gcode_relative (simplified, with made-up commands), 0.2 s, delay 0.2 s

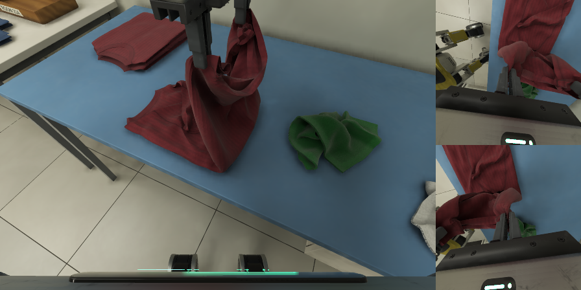R 547 -48 1079, -4 -6 -100, 90 -44 0, 6. L 400 25 1080, -3 -6 -100, 89 -45 0, 5. Base. Head 0 56. Camera 111 0 1261, 56 0 -83, 0 -100 0

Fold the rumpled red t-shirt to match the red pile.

T1 G91 G1 X0.8 Y1.5 Z0.1 A0.0 B0.0 C0.0 S6.8
T2 G91 G1 X0.0 Y1.7 Z-0.6 A0.0 B0.0 C0.0 S6.5
